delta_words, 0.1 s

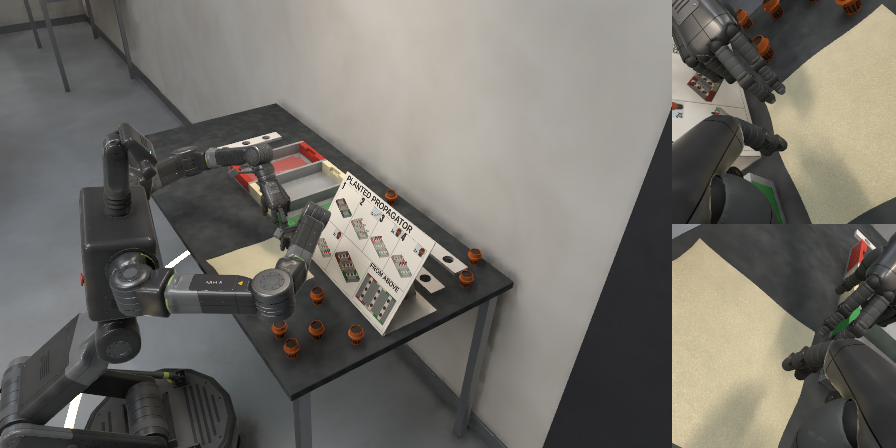R -119 1077 1318, 1 100 -2, -54 3 84, 96, tips 15 -12 123, 24 106 124, 6 106 125, -10 40 66, -21 39 60. L -199 1074 1490, -1 100 2, -54 -3 84, 96, tips 15 12 123, 23 -101 126, 6 -106 125, -10 -40 66, -21 -39 59. Base. Camera 1157, 0 59 81, 100 -1 0

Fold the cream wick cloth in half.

R right 8 down 11 tipnear 1t500500500i500500500m500500500r500500500l501500500 L left 10 down 14 near 10 tipaway 0t500499500i500496499m500500500r500500500l500500500 B500500500
